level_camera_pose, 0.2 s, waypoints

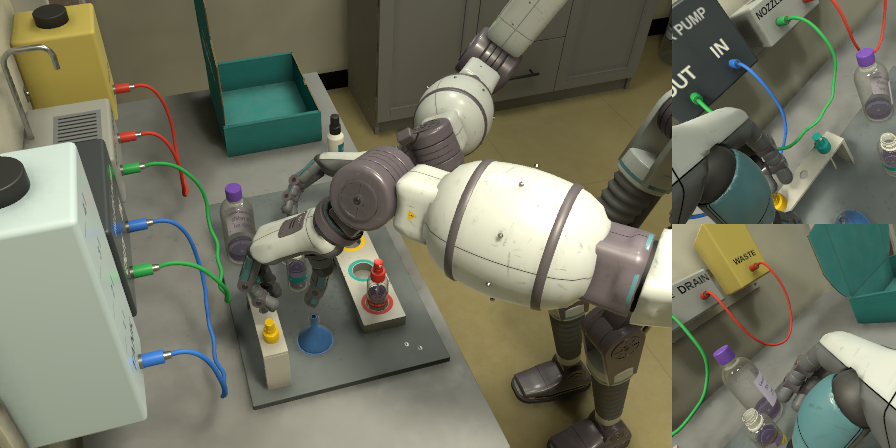R -68 815 915, -60 50 -62, -72 0 70, 48, tips 21 24 153, 30 93 154, 6 92 155. L -76 741 668, 1 100 0, 99 0 -14, 33, tips 21 -31 154, 30 -84 155, 5 -84 155. Base. Camera 901, -1 67 74, 100 2 0
R483704479440550438428500570048t500500500i500500500m500500500 L481685417501600500599500486033t500500500i500500500m500500500 B500500500

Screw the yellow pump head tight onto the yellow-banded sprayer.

R483704479440550438428500569049 L475686413500600500600500504033
